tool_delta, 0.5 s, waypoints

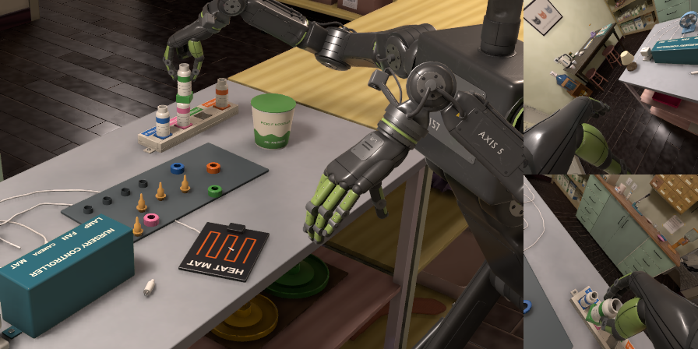R -153 796 1913, -1 100 -1, -96 -1 27, 25, tips 15 26 124, 24 65 125, 7 67 125, -10 43 56, -22 42 51. L 147 654 1060, 0 100 0, 90 0 43, 96, tips 15 12 123, 21 -106 124, 4 -106 125, -13 -107 122, -28 -104 102. Base. Camera 1840, 2 48 88, 100 -4 0

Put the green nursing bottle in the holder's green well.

R387497486500499525485t501516496i499493498m500492497r500500500l500500500 L500500500500500500500 B500500500
